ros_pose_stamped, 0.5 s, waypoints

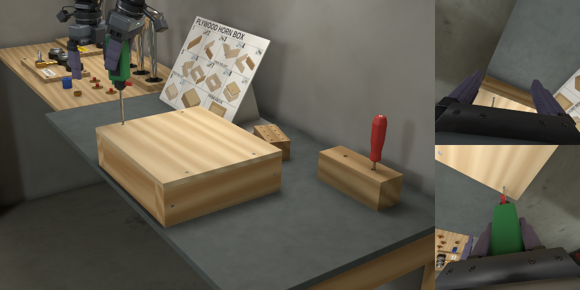R 291 61 263, -21 27 -94, -81 -58 2, 46. L 292 194 212, 0 0 -100, 98 18 0, 94. Base. Camera -329 -1126 612, 57 72 -40, 79 -62 0
right_pose: {position: {x: 0.2911, y: 0.0614, z: 0.2628}, orientation: {x: -0.874, y: 0.453, z: 0.159, w: 0.072}}
right_gripper: {position: 0.0460}
left_pose: {position: {x: 0.2921, y: 0.1936, z: 0.2119}, orientation: {x: 0.639, y: 0.769, z: -0.001, w: 0.002}}
left_gripper: {position: 0.0940}
base: {forward: 0.0000, left: 0.0000, turn_left: 0.000}

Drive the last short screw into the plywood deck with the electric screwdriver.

right_pose: {position: {x: 0.2902, y: 0.0605, z: 0.2510}, orientation: {x: -0.871, y: 0.460, z: 0.153, w: 0.077}}
right_gripper: {position: 0.0365}
left_pose: {position: {x: 0.2913, y: 0.1932, z: 0.2119}, orientation: {x: 0.639, y: 0.769, z: -0.002, w: 0.002}}
base: {forward: 0.0000, left: 0.0001, turn_left: 0.000}
